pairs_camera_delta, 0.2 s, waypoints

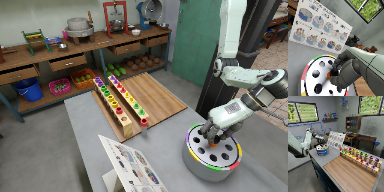R 279 158 556, 0 76 65, -100 6 -7, 31, tips 19 31 148, 31 79 150, 9 82 150, -13 52 67. Camera 648, 0 -76 -65

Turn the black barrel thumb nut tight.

position x=+1 y=+0 z=+1 rotation rx=+0.0 ry=-4.2 rz=-3.6 grip=+7 thumb thumb_x=+0 thumb_y=-5 thumb_z=+0 index index_x=+0 index_y=+6 index_z=+0 middle middle_x=+0 middle_y=+5 middle_z=+0 ring ring_x=+0 ring_y=-1 ring_z=+2
